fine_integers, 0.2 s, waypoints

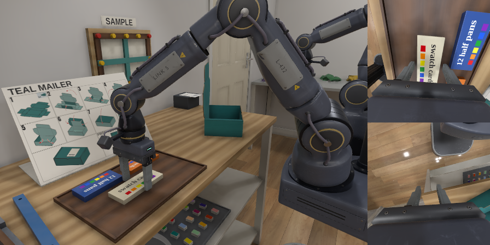R 302 -298 142, 0 0 -100, 0 100 0, 40. L 397 525 27, 0 0 -100, 99 17 0, 73. Base. Camera -101 828 380, 68 -66 -32, -70 -71 -2
30174,-29754,14185,65,31385,-67,4032,39746,52489,2717,20233,24030,-72,7333,0,0,0

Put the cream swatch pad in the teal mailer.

30159,-29755,14184,64,31384,-58,4032,39763,52455,1927,20233,24025,-36,7333,3,10,-3
